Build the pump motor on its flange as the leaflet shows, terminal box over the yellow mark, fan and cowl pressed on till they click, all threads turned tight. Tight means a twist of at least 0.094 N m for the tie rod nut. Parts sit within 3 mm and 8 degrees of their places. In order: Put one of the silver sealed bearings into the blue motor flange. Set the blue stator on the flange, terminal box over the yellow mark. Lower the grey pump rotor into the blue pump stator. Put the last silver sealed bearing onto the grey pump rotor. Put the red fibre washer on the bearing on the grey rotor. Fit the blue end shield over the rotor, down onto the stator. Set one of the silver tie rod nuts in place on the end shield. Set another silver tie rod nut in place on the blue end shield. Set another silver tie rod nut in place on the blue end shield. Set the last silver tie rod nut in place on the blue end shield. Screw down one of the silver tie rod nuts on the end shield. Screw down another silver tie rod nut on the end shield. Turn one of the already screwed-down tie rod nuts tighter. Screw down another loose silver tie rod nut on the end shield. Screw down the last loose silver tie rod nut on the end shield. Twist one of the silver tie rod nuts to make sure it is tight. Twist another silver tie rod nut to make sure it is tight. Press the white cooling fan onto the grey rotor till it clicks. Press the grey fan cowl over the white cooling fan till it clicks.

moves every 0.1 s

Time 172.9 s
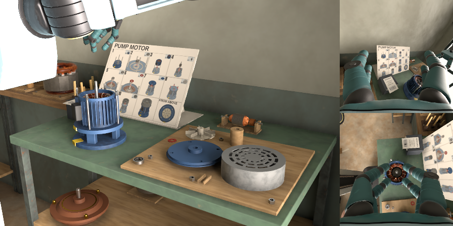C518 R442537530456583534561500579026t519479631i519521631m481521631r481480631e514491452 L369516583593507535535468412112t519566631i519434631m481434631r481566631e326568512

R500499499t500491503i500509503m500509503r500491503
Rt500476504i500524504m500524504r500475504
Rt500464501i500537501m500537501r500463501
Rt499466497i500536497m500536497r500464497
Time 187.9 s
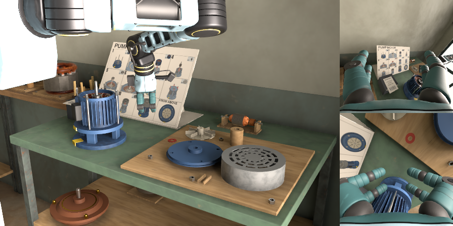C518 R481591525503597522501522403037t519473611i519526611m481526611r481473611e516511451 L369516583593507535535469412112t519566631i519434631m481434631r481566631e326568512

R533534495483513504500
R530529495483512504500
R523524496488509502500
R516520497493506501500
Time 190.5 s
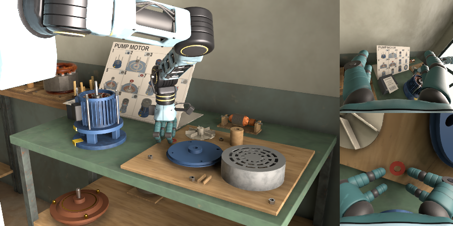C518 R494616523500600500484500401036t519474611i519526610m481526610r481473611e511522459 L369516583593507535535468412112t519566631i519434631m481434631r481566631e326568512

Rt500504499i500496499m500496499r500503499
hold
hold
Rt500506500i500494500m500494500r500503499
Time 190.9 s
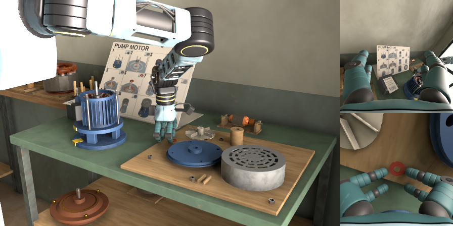C518 R494616523500600500484500401029t519478609i519523609m481523609r481476610e511522459 L369516583593507535535468412112t519566631i519434631m481434631r481566631e326568512

Rt500505500i500495500m500495500
Rt500505500i500495500m500495500r500506499
Rt500505500i500495500m500495500
Rt500505500i500495500m500495500r500505500
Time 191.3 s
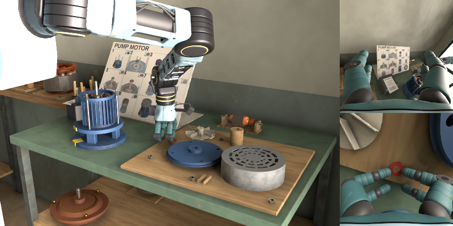C518 R494616523500600500484500401017t519484609i519517609m481516609r481481609e511522459 L369516583593507535535469412112t519566631i519434631m481434631r481566631e326568512

Rt500503500i500495500m500495500r500505500
Rt500500499i500500499m500495500r500505500
Rm500495500r500505500
Ri500500499m500495500r500505500
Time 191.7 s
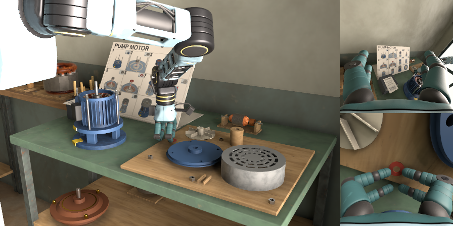C518 R494616523500600500484500401018t519484609i519517609m481510609r481487609e511522459 L369516583593507535535468412112t519566631i519434631m481434631r481566631e326568512

Rm500495500r500505500
Rm500495500r500505500
Rm500496500r500505500
Rr500505500
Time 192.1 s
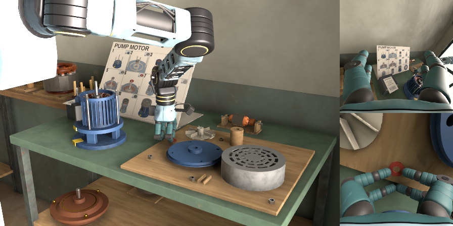C518 R494616523500600500484500401018t519484609i519517609m481506609r481492610e511522459 L369516583593507535535469412112t519566631i519434631m481434631r481566631e326568512

Rt500501500i500499500m500499499r500501499
Rt500502499i500497498m500497497r500502497
hold
Ri500496499m500497498
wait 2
R499494499500497500500
R496486500500494500500
R489477500500488500500
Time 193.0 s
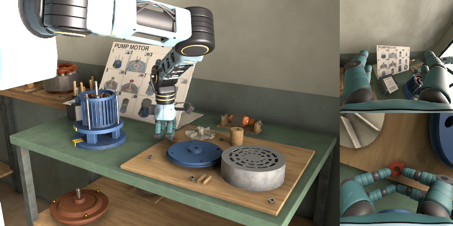C518 R493614523500600500487500401017t519483609i519517609m481505608r481492608e511521459 L369516583593507535535468412112t519566631i519434631m481434631r481566631e326568512

R481470500500482500500
R473462502500478500500
R469455503500477500500
R469449504499477500500
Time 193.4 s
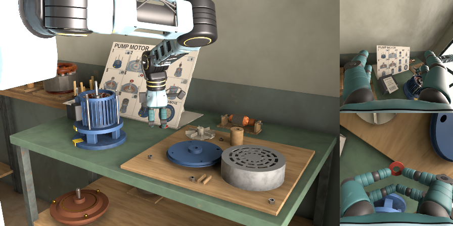C518 R485602524501600501510501400017t519483609i519517609m481505608r481492608e512516459 L369516583593507535535469412112t519566631i519434631m481434631r481566631e326568512

R469446504499477501500
R470445505499477501500e497474510
R470447505499477501500
R469451505499477500500
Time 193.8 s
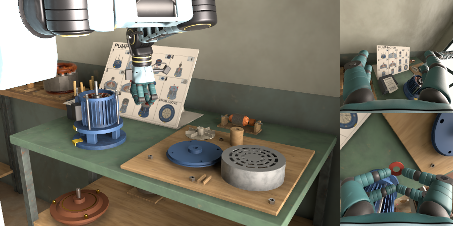C518 R475584526500600500537500407017t519483609i519517609m481505608r481492608e512507462 L369516583593507535535468412112t519566631i519434631m481434631r481566631e326568512

R466456505500477500500
R460463505500477500500
R455469504500477501500
R448476503499477501500
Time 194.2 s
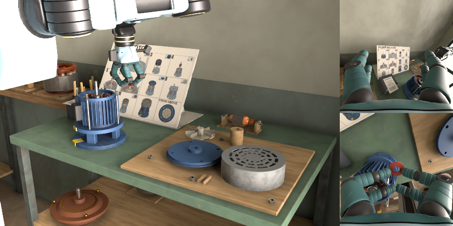C518 R464571528500600501558500419017t519483609i519517609m481505608r481492608e508501468 L369516583593507535535468412112t519566631i519434631m481434631r481566631e326568512

R444482502499477501500
R444489501500478500500
R448494500500479500500
R460500499500485501500
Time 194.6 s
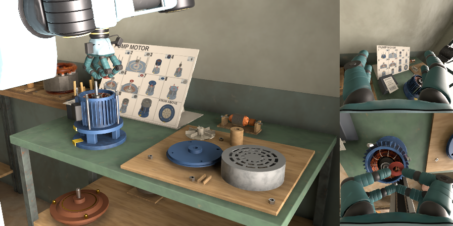C518 R443565529501600500580499440017t519483609i519517609m481505608r481492608e499500478 L369516583593507535535468412112t519566631i519434631m481434631r481566631e326568512

R473505499500491501500
R487506499
hold
hold
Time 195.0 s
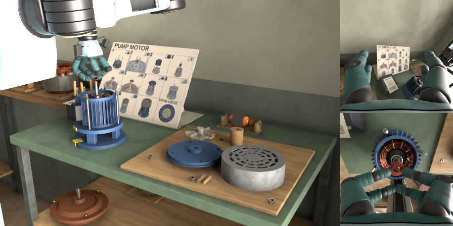C518 R436567529500600500585500447017t519483609i519517609m481505608r481492608e495501482 L369516583593507535535468412112t519566631i519434631m481434631r481566631e326568512

Ri500496497
hold
R500501498
R500508497
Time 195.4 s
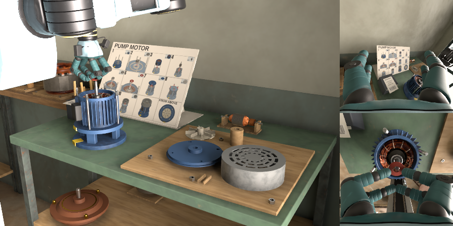C518 R436567529500600500584500446017t519483609i519517609m481505608r481492608e495501482 L369516583593507535535468412112t519566631i519434631m481434631r481566631e326568512

R500516496
R500524496500499500500
R500527498
R500524498e498507502
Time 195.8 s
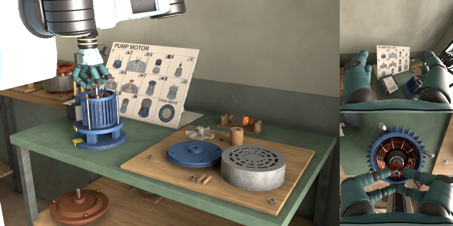C518 R435574528500600499585500447017t519483609i519517609m481505608r481492608e495504483 L369516583593507535535468412112t519566631i519434631m481434631r481566631e326568512

R501519498501500500500e498506502
R500510498
R500504498
hold
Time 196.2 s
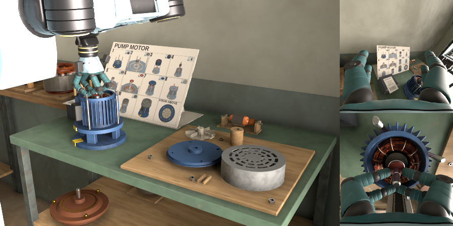C518 R435579528500600500585500447017t519483609i519517609m481505608r481492608e494505483 L369516583593507535535468412112t519566631i519434631m481434631r481566631e326568512

hold
R500500499
hold
Rt500501500i500498499m500499499r500501499
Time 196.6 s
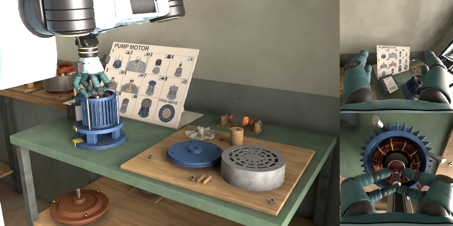C518 R435579528500600500585500447017t519483609i519517609m481505608r481492608e494506483 L369516583593507535535468412112t519566631i519434631m481434631r481566631e326568512

Rt500499500i500499500m500501500r500501500
Rt500498500i500502500m500502500r500498500
Rt500495500i500505500m500504500r500496500
Rt500491502i500509502m500515500r500485500
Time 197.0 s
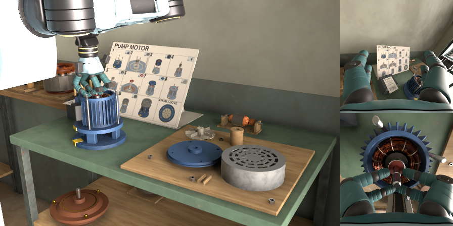C518 R435579528500600500585500447021t519481609i519519609m481507609r481490609e494506483 L369516583593507535535468412112t519566631i519434631m481434631r481566631e326568512

Ri500508502m500519502r500483502
hold
hold
hold
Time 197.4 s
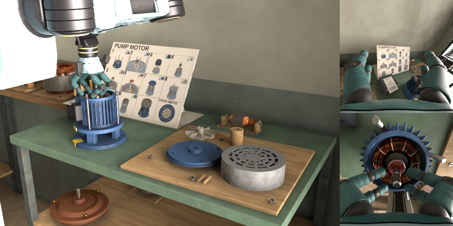C518 R435579528500600500585500447036t519474611i519526611m481525610r481475610e494506483 L369516583593507535535468412112t519566631i519434631m481434631r481566631e326568512

hold
R500499499
hold
R500493498
R501483498
R501471498
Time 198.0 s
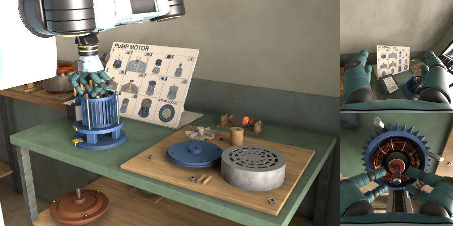C518 R435577528500600500585500447036t519474611i519526611m481526610r481474611e495505483 L369516583593507535535468412112t519566631i519434631m481434631r481566631e326568512

R501461499
R500464499
R500477499
hold
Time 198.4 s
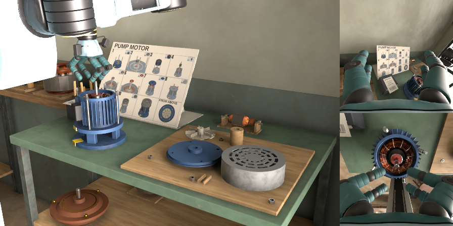C518 R435566528500600501585500447036t519474611i519526611m481526610r481474611e496499482 L369516583593507535535468412112t519566631i519434631m481434631r481566631e326568512

hold
hold
hold
Rt500495506i500505506m500505506r500495506
Rt500483516i500517516m500518517r500483517
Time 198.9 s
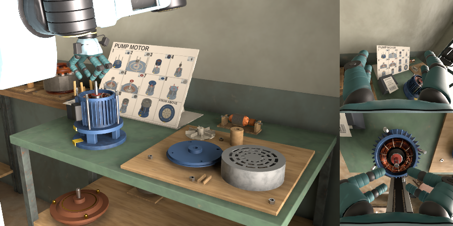C518 R435565528500600500585500447037t519473611i519526611m481526611r481474611e495499482 L369516583593507535535468412112t519566631i519434631m481434631r481566631e326568512

Rt500471518i500531519m500531519r500469519
Rt500468512i500530514m500530514r500470514
Ri500524505m500524505r500476505
Rt500490501m500513501
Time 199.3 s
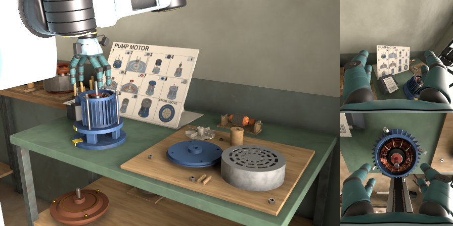C518 R435565528500600500585500447107t519437631i519560631m481560631r481440631e495499482 L369516583593507535535468412112t519566631i519434631m481434631r481566631e326568512

Ri500506500
hold
R501499499501501500500t500506500i500493500m500493500r500507500
R505497500507504498500t500512500i500488500m500488500r500513500
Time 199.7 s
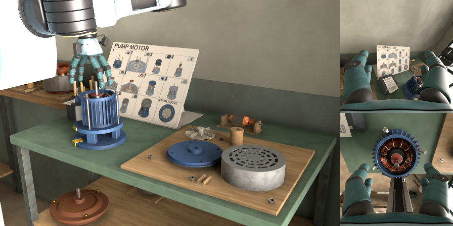C518 R436565529500600501584500446108t519438632i519562631m481562631r481438631e495499482 L369516583593507535535468412112t519566631i519434631m481434631r481566631e326568512

R509495502513507496500t500511500i500488500m500488500r500512500
R516493504518509495500t500511500i500489500m500489500r500512500
R521493506521509495500t500511500i500489500m500489500r500512500
R528493507522509496500t500511500i500489500m500489500r500512500
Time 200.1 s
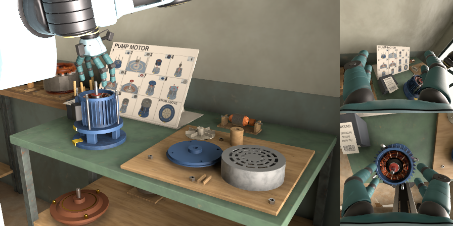C518 R441563531507597522579508439079t519453632i519548631m481548631r481453631e499496478 L369516583593507535535468412112t519566631i519434631m481434631r481566631e326568512

R532495507522508496500t500510500i500489500m500489500r500512500
R540499506521509497500t500511500i500489500m500489500r500512500
R546504504521509498500t500511500i500489500m500489500r500512500
R553510498519510499500t500511500i500489500m500489500r500512500
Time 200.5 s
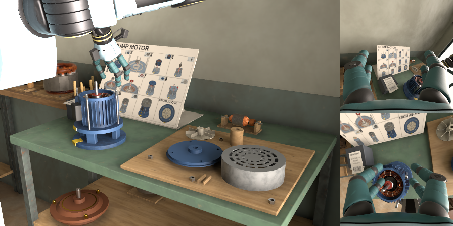C518 R453563534512590542573520435056t519465632i519537631m481537631r481465631e507496468 L369516583593507535535468412112t519566631i519434631m481434631r481566631e326568512

R558517492515510501500t500505500i500489500m500489500r500505500e527513451
R560522484509510503500t500506500i500495500m500495500r500505500
R559526478504510505500t500502499r500502499
R556527472498509506500t500506498i500494498m500494498r500508498
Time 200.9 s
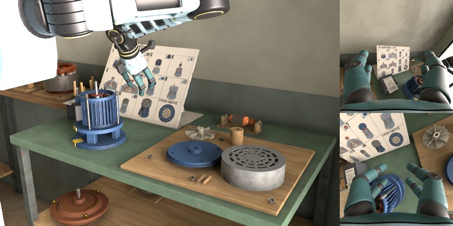C518 R476571529515584552563532429039t519473631i519529631m481528631r481473631e516501449 L369516583593507535535468412112t519566631i519434631m481434631r481566631e326568513

R552528467493509507500t500501500i500498500m500499500r500501500
R549527463489508507500t500503500i500494499m500494499r500504500e506506454
R547527459486509508500t500499501i500500501m500500501r500499501e502503461
R545525457483509509500t500499500i500501500
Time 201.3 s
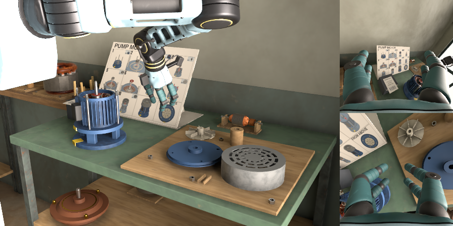C518 R492579518513590542554529421033t519475631i519524631m481524631r481476631e519504432 L369516583593507535535469412112t519566631i519434631m481434631r481566631e326568513

R543523456481509509500m500502500
R539520456480508509500m500501500r500499500
R536518456479508508500
R532515458479509508500
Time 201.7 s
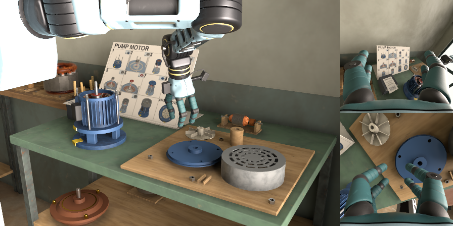C518 R507588501504599516542513410036t519474631i519526631m481526631r481474631e519506423 L369516583593507535535469412112t519566631i519434631m481434631r481566631e326568513

R528513462480509507500
R521512470485507504500
R514513479491504502500
R507510488
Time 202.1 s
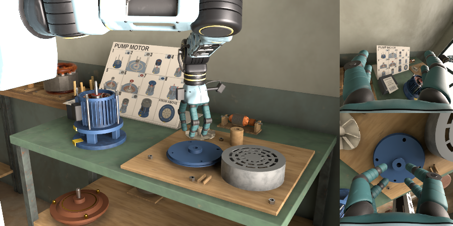C518 R515593491500600500534500406036t519474631i519526631m481526631r481474631e519507421 L370516583593507535535469412112t519566631i519434631m481434631r481566631e326568513

R502505495
hold
hold
hold
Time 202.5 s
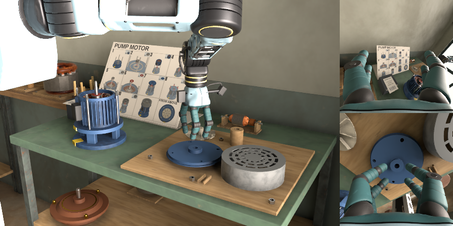C518 R515594490500600500534500406036t519474631i519526631m481526631r481474631e519507421 L369516583593507535535469412112t519566631i519434631m481434631r481566631e326568513

hold
R500507499
R500516499e502499507
R500524498
R500526499
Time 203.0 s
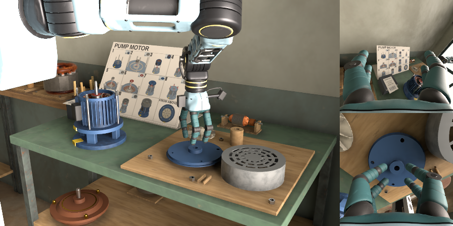C518 R515598490500600499534500406036t519474631i519526631m481526631r481474631e519507423 L369516583593507535535469412112t519566631i519434631m481434631r481566631e326568513

R499524499
R499519499
R499511499
hold
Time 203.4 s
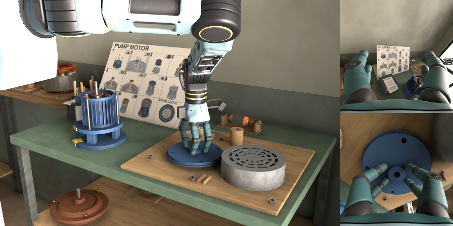C518 R515605490500600500534500406036t519474631i519526631m481526631r481475631e519509426 L369516583593507535535469412112t519566631i519434631m481434631r481566631e326568512

hold
hold
Rt500504500i500495500m500495500r500504500
hold
Rt500504500r500504500
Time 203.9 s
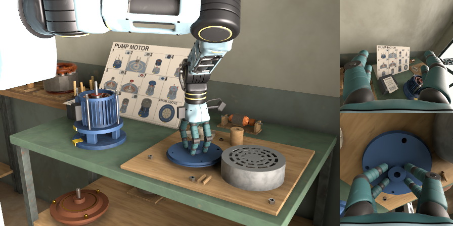C518 R515605490500600500534500406033t519475631i519524631m481525631r481476631e519509426 L369516583593507535535469412112t519566631i519434631m481434631r481566631e326568512

Rt500504500i500495500m500495500r500504500
Rt500504500m500495500r500504500
Rt500504500i500495500m500495500r500504500
Rt500504500i500501500m500495500r500504500
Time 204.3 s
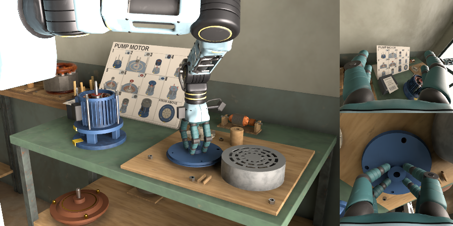C518 R515605490500600499534499406024t519481631i519521631m481520631r481481631e519509426 L369516583593507535535469412112t519566631i519434631m481434631r481566631e326568513

Rt500499500i500501500m500495500r500504500
Rt500499500m500499500r500504500
Rt500502500i500495499m500495499r500503499
Rt500509498i500486496m500486496r500512496
Rt500514495i500478492m500478491r500520492
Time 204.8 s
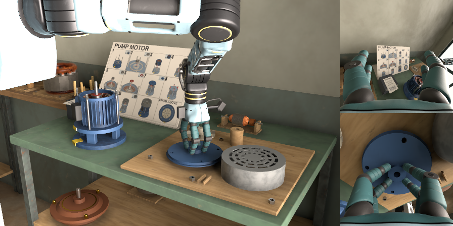C518 R515605490500600499534499406022t519482631i519520631m481519631r481483631e519509426 L369516583593507535535469412112t519566631i519434631m481434631r481566631e326568513

Rt500514494i500477490m500477490r500521490
hold
Ri500479491r500520491
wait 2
R498494500501497500500
R494485502501493500500
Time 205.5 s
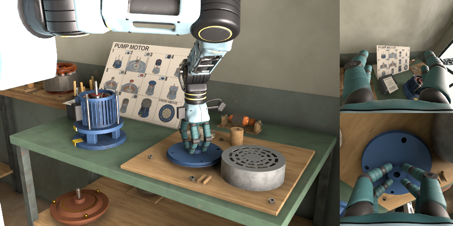C518 R515605490500600499535499406018t519484630i519518630m481517630r481485630e519509426 L369516583593507535535469412112t519566631i519434631m481434631r481566631e326568513

R482473508501487500500
R470464513500483500500
R459456517500481500500
R455453519500481500500
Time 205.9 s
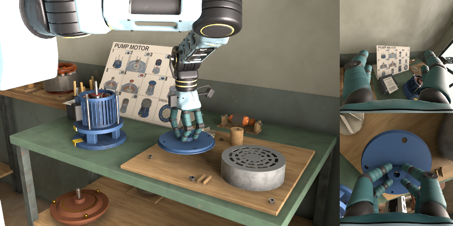C518 R507595494500600500551500414018t520484630i519518630m481517630r481485630e519506426 L370516583593507535535469412112t519566631i519434631m481434631r481566631e326568512

R454451521500482500500
R455451521499482500500
R456450522499483500500
R457450522500482500500
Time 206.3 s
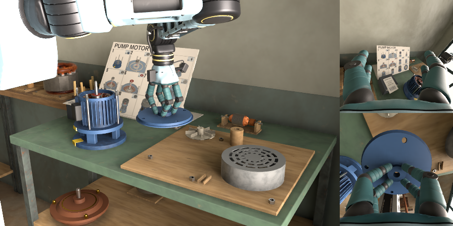C518 R493581500500600500566499425018t520484630i519518630m481517630r481485630e519501434 L370516583593507535535469412112t519566631i519434631m481434631r481566631e326568512

R457451524500482501500
R455452525500481501500
R454455527500481501500
R452459529500480500500e482478547
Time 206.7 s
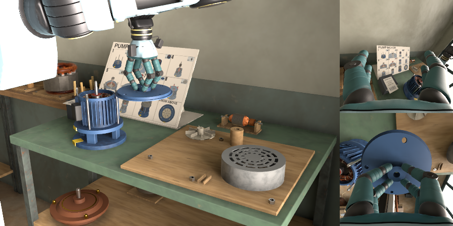C518 R476563510500600500583499444018t520484630i519518630m481517630r481485630e516495446 L370516583593507535535469412112t519566631i519434631m481434631r481566631e326568512

R449466531500478500500e477480551
R447473532500477500500e472483553
R444482533500477501500e469490553
R444490533500478501500t499511496i501479491m501480492r501520491e465496552
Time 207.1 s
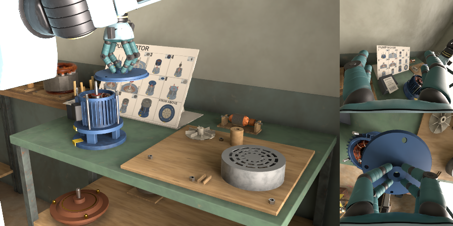C518 R461554520501600499593499464018t520484630i519518630m481517630r481485630e507488464 L369516583593507535536468412112t519566631i519434631m481434631r481566631e326568512

R446498530500478501500e465502547
R452503526501480500500e466504540
R463507519501485500500e473505529
R475509512501491501500
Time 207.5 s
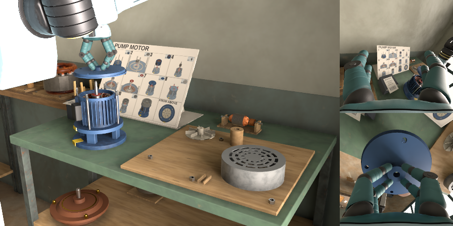C518 R443553531501600498599498489018t520484630i519518630m481516631r481485630e495489479 L369516583593507535535468412112t519566631i519434631m481434631r481566631e326568512

R488507505501496501500
R496503501
hold
hold
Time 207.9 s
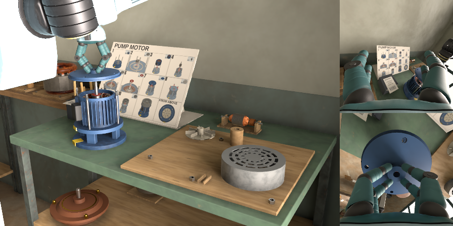C518 R438556533501600499600499495018t520484630i519518630m481516631r481485630e493491482 L369516583593507535535468412112t519566631i519434631m481434631r481566631e326568512

Ri501479491m501481491r501520491
R500500498i501479491m501481491r501520491
R501509497501498500500i501479491m501481491r501520490
R501519497501497500500i501479491m501481492r501520491
